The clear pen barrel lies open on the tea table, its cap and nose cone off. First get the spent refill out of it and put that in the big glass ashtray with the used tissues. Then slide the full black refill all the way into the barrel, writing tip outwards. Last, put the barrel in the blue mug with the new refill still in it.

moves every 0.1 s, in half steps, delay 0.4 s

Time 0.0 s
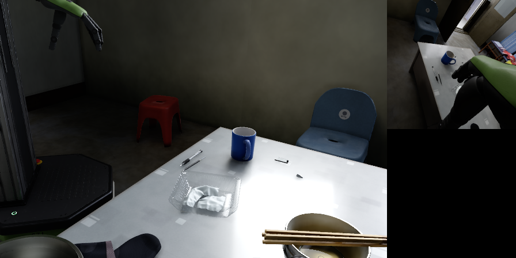C524 R423540474500600500598500522096t515488623i521606624m504606625r487607622e344454439

hold
Rm500498500
Ri498500500m500481499r500489501
Ri496500500m500456485r500458494
Ri495500500m502444462r502436467
Rm502458456r503448447
Ri498500500m502481468r502476456
Rr501496478
Rm500499494r500499493
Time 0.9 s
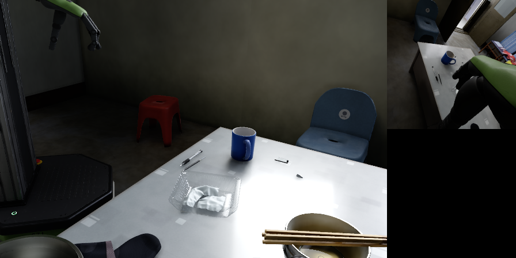C524 R423540474500600500598500522087t515488623i518605624m504573618r487578620e344454439

Rt500501500i499500500m500500495r500500495
R506500501500502500500t500504501i500496501
R517500504500506500500t500510503i500490503m500499497r500500497
R535502510502512498500t500505502i500497501m500500499r500501499
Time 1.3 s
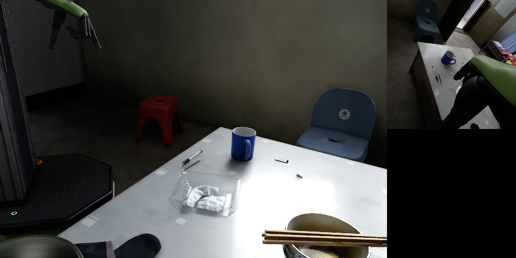C524 R423540474500600500598500522072t515488623i516605624m506543579r490540571e344454439

R554504515502516498500t500502500i500499500
R575504519504522498500t500499500i500501500
R590506523506526497500t500510502i500490502m500500499r500500499
R596506524506526499500t500502500i500500499m500500501r500500501
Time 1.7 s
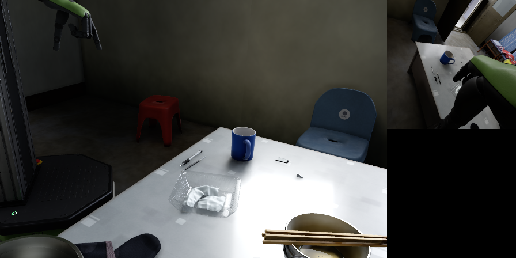C524 R426540475500600500598500519063t515494625i515599626m506543574r490539566e345455440

R598506524508526499500t500506499i500495499
R598504524510524499500t500504500i500496500m500500499r500500499
R598504524510522499500t500498499i500500499m501500500r501500500
R598504524508520499500t500503499i500495495r500499500
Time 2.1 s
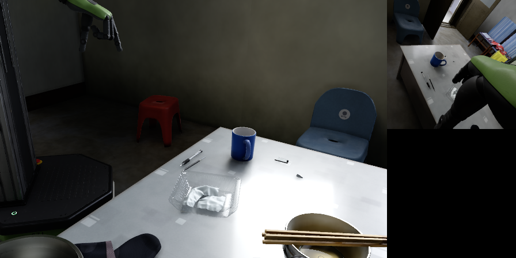C524 R442541479502600503600498502055t515499626i515594627m506543573r490540565e351466448

R598504522510520501500t500506493i500492489m500500501r500500501
R598504522510518501500t500509490i501487483
R598502522510518501500t501512483i501490486
R598502524510516501500t501511486i501490492
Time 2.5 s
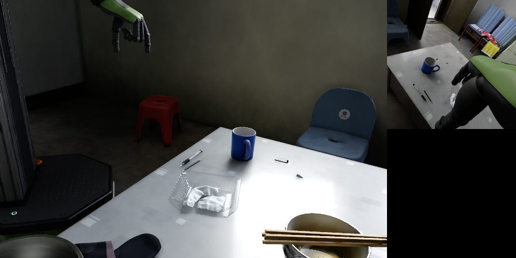C524 R462543485504599509599498485052t515501625i515592626m506543573r490540565e365479459

R596502524510514501500t501511491i500497498
R590502523510514501500t500510497i500495500
R579502518508512501500t500504499i500495500
R560500515506508499500
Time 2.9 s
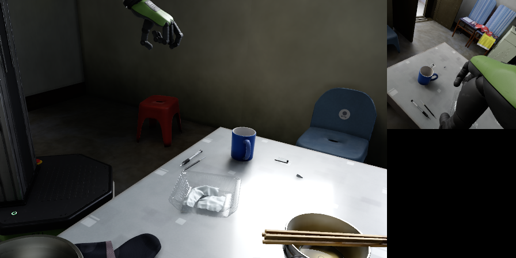C524 R482543490505599516596500472032t517513612i516577608m506543574r490540566e383485469

R541500509504506499500i501495500
R523500503t500501500
Rt500503500
Rt501504500i500499500
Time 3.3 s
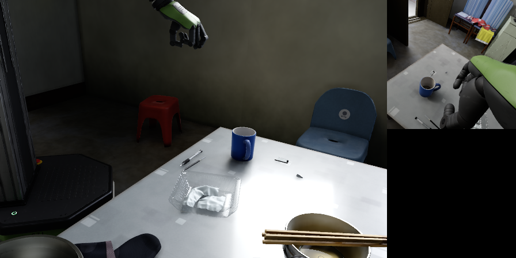C524 R500544496505597523593503464019t517523606i517570608m506543574r490540566e401486478

Rt500501500i500498499
Ri499500500
R500502500t500501500i500498500
R500508500t501505499i501495499m500500498r500500498e498508500
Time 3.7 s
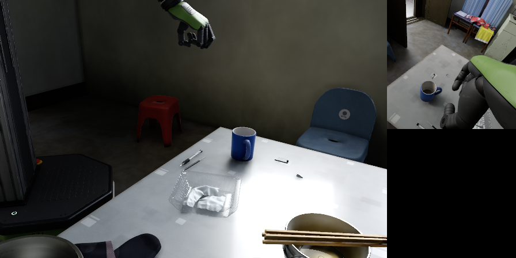C524 R504544497506597524592504462016t517524606i518567608m506543574r490540566e407486480

R500516500t501508498i502492497m500500497r500500497e498518500
R498524500t500501500i500502500m500500501r500500501e498526500
R500530500m500500502r500500501e498532500
R500538500r500500502e500540500
R500546500t500498501e500544500
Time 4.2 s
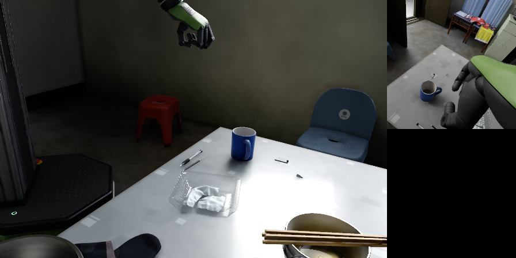C524 R504545496506597524592504462012t517527606i518564608m506543574r490540566e407486480

R500552502e500544502
R500556502e502544502
R500552502e500544502
R500546500e500544500
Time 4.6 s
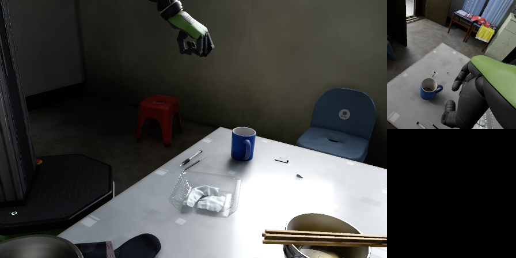C524 R504551496506597524592504462011t517529606i518566607m506543574r490540566e406493480

R500542500e500544500
R500542500e500544500
R500544500e500544500
R500544500e500544500
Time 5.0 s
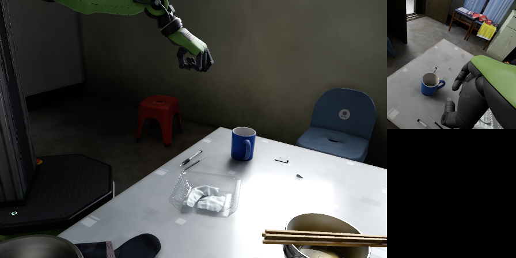C524 R504563496506597524592504462012t517528606i518566608m506543574r490540566e407502480

R500542500e500544500
R500544500e500544500
R498542500e498544500
R498544502e500544500
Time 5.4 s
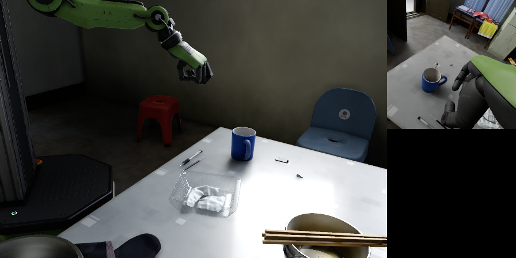C524 R504572496506597524592504462012t517528606i518566608m506543574r490540566e407512480

R500542502e500544500
R500546500e500544500
R500542500e500544500
R500544500e500544500
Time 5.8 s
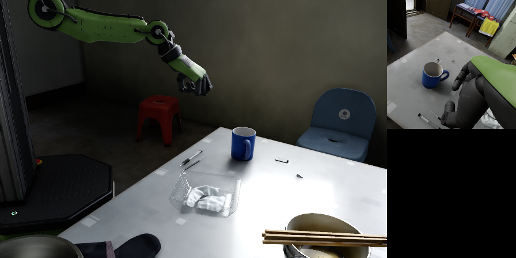C524 R504581496506597524592504462012t517528606i518566608m506543574r490540566e407521480

R500546500e500544500
R500548500e500544500
R500546500e500544500
R500544502e500544500
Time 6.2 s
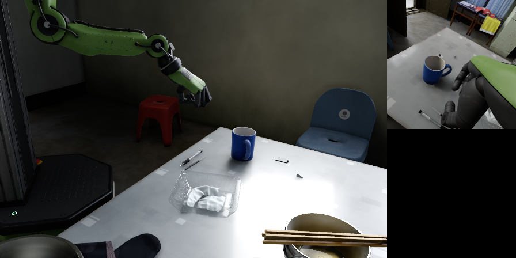C524 R504590496506597524592504462012t517528606i518566608m506543574r490540566e407530480

R500542502e500544500
R500544502e500544500
R500542500e500544500
R500544500e500544500
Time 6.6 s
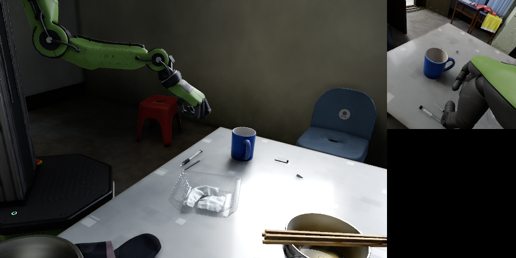C524 R504600496506597524592504462012t517528606i518566608m506543574r490540566e407540480

R500544500e500544500
R500544500e500544500
R500542500e500544500
R500540500e498544500
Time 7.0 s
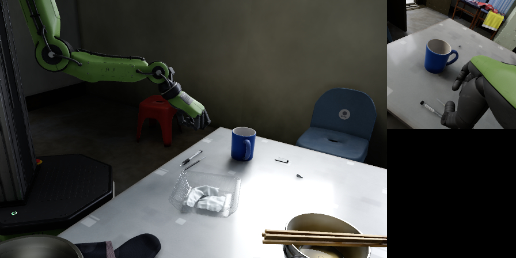C524 R504609496506597524592504462012t517528606i518566608m506543574r490540566e407549480

R498536500e498544498
R500528500e498538498
R500520500e500526498
R500510500
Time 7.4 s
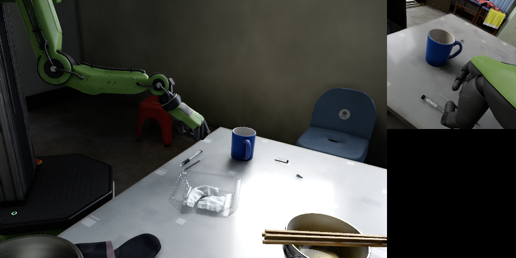C524 R504618496506597524592504462012t517528606i518566608m506543574r490540566e407558480

hold
hold
R503506506502500500500
R508512513504500498500
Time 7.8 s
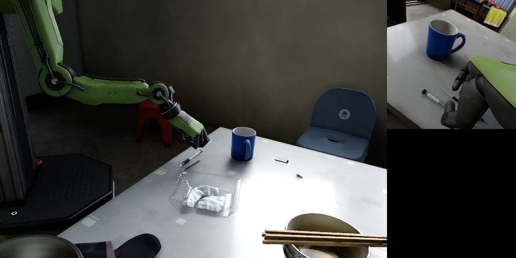C524 R504624496506597524592504462012t517528606i518566608m506543574r490540566e406566480

R515522524505500495500
R520528532507498493500
R520530534507498493500
R518530528507500493500
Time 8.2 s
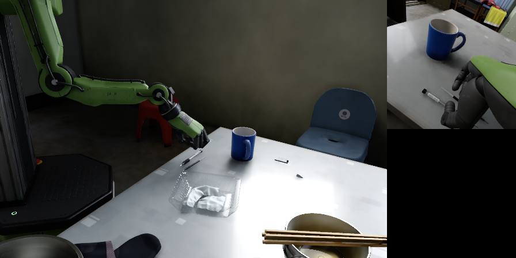C524 R504625497506597524592504462012t517528606i518566608m506543574r490540566e407566480

R512526519505500495500
R505522509503500496500
R497516506
R489512505502498498500
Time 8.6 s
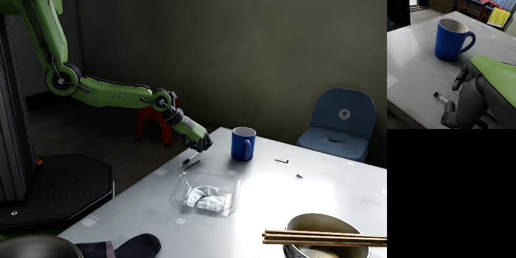C524 R508630503509595529593502463012t517528606i518566608m506543574r490540566e410566484

R483508506
R481504506500498500500
R483502506500498500500
R489500505500498500500
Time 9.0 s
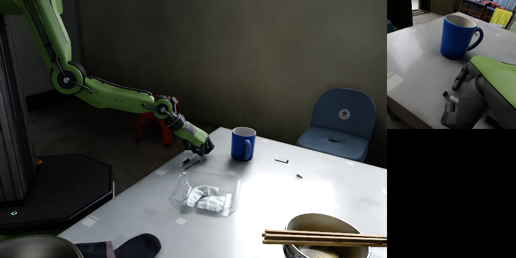C524 R510635506512594532593500463012t517528606i518566608m506543574r490540566e412566487

hold
hold
R498502500t500504500i500496500
Rt500505500i500495500
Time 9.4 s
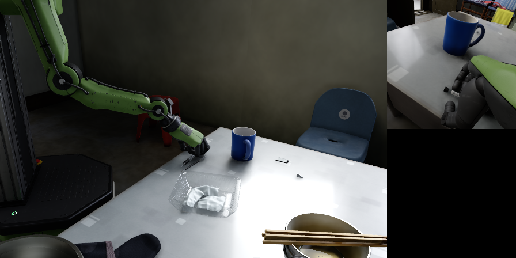C524 R506636507512594532594500465012t517528606i518566608m506543574r490540566e408567487

hold
R500500500i500495500
Ri500495500
Rt500501500
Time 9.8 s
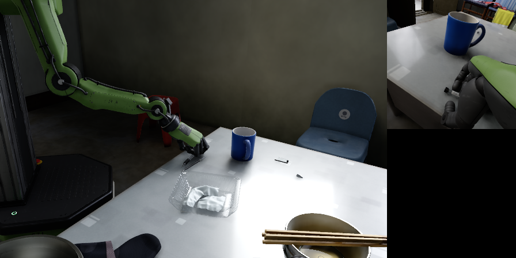C524 R505636507512594532594500465012t517528607i518566608m506543574r490540566e408567487

Rt500502500i500495500
Rt500503500i500495500
Rt500504500i501495500
Ri501495500
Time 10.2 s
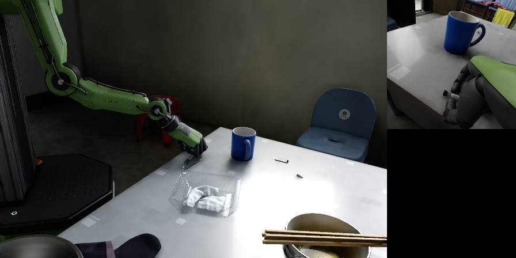C524 R505636507512594532594500465004t517533607i518560608m506543574r490540566e408567487

Rt500500499i500498499
Rt501502497i501496496m500500498r500500498
Rt501505496i501494495m500500497r500500497
Ri501495496m500500497
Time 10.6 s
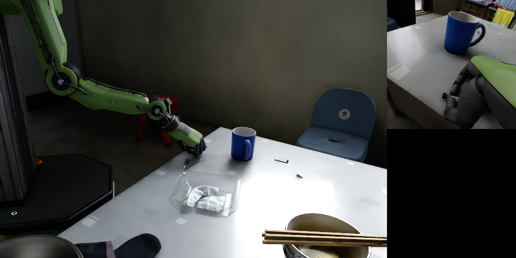C524 R505636507512594532594500465000t517535607i519555609m506543574r490540566e408567487

Rt500507498i501494497m500500497r500500497
R500498500t500505498m500500497r500500497
R500494500t500503499i501496498m500500497
R500490500t500502499m500500497r500500497
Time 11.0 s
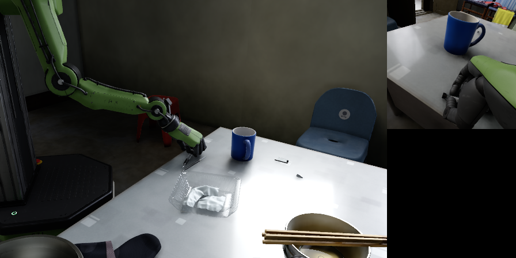C524 R505636507512594532594500465000t518535606i519554608m506543572r490540564e408567487

R500486500498498502500m500500497r500501498
R500484500494494503500m500501498
R502480500490490503500i500497498
R502478500484484504500
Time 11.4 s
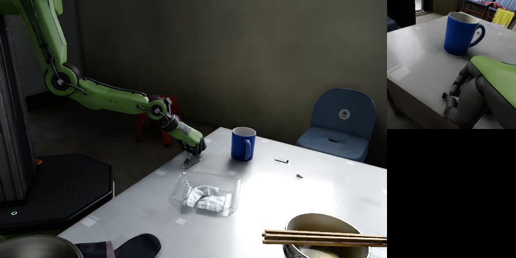C524 R505635507512594532594500465000t518535606i519554608m506543568r490540561e407567487

R502476502480478505500
R500478502480476505500
R500480502482478504500
R500484500486482504500
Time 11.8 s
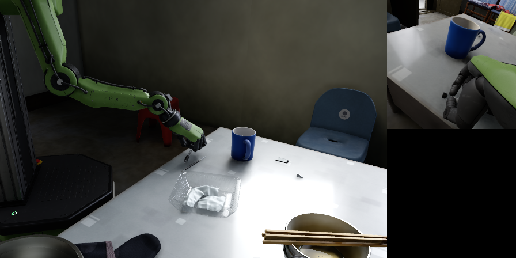C524 R505632507509596528595500470000t518535606i519554608m506544566r490541559e407567486

R500488500490488501500
R500494502496494501500
hold
hold
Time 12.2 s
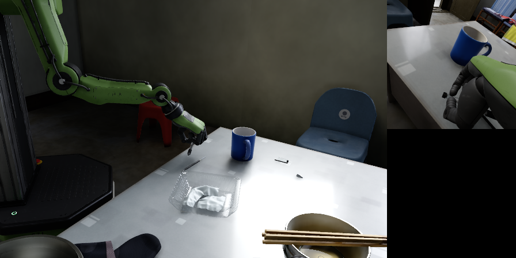C524 R505627507502599515599500485000t518535606i519554608m506544566r490541559e408567487

hold
R505490491500500498500
R510480483498502496500
R520466467495502491500
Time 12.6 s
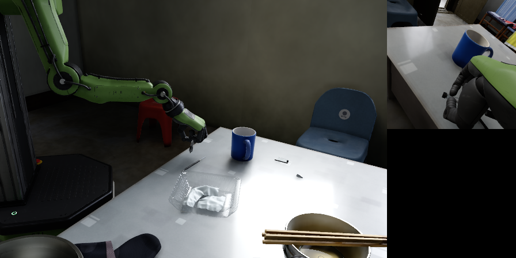C524 R505626507501599512599500489000t518535606i519554608m506544566r490541559e409567487

R528458454494502485500
R537462439495504476500
R540476430496502470500
R541490426496500466500
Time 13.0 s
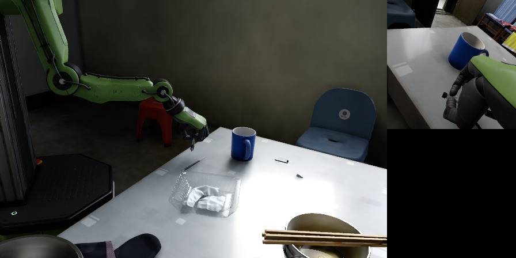C524 R507624504503599511599498489000t518535606i519554608m506544566r490541559e409566486

R539498426500500466500
R534498433506504469500
R525496442513506472500
R516490452520510479500
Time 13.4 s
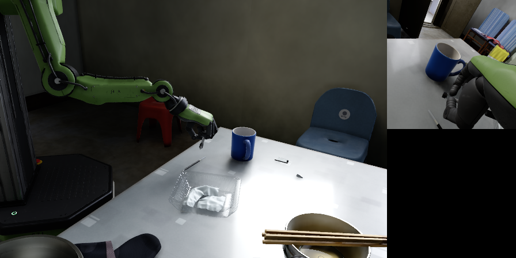C524 R515617492521597507597480487000t518535606i519554608m506544566r490541559e409565478

R509488461526514485500
R508484465531516488500
R506486467533516490500
R504484467533514490500
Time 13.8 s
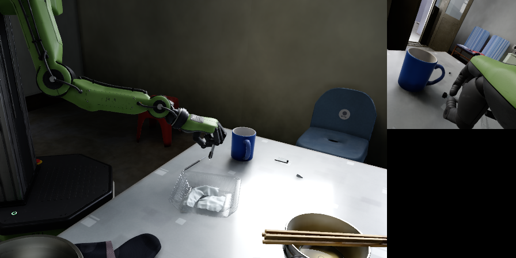C524 R522616479542590512590461483000t518535606i519554608m506544566r490541559e410563470

R502484467533514490500
R500480468535512488500
R498478468534510486500
R494476467534506486500
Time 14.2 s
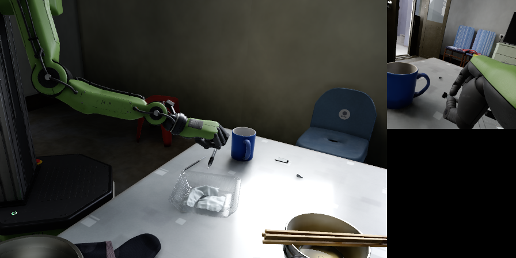C524 R524613473551582526584459464000t518535606i519554608m506544566r490541559e409562464

R490474467532504486500
R490472469532502486500
R493472473530500486500
R493476479527500489500
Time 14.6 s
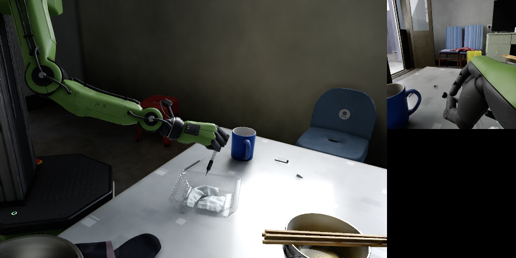C524 R524608466560568541577463448000t518535606i519554608m506544566r490541559e408560459

R496474484521500493500
R499474490518500496500
R499474492515498494500
R500478498514498496500
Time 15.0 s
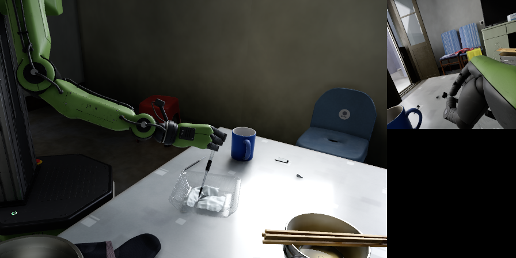C524 R522602461567551554573469439000t518535606i519554608m506544566r490541559e406558453

R501478504510500499500
R504478514506500499500
R506476519
R509478525
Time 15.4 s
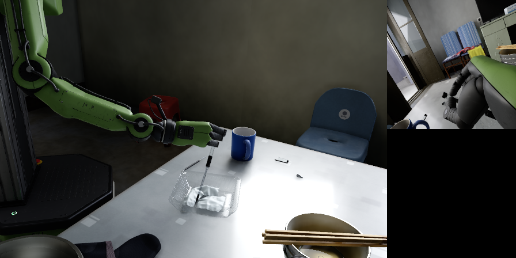C524 R522596459568541561573474436000t518535606i519554608m506544566r490541559e405556450

R510478529500500500500
R510478531
R510480531
R507486523
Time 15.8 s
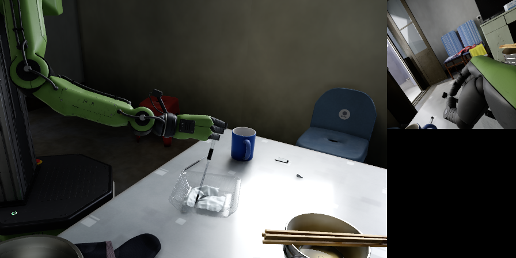C524 R523591462568539563573477436000t518535606i519554608m506544566r490541559e404556449

R504492514
R501496506
hold
hold
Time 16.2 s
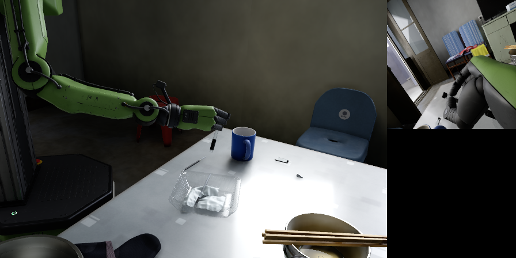C524 R525587468568539563573477436000t518535606i519554608m506544566r490541559e404556450

R494504499498500502500
R488508498493500507500
R477514497486502514500
R469520494480502519500
R459526491475502523500
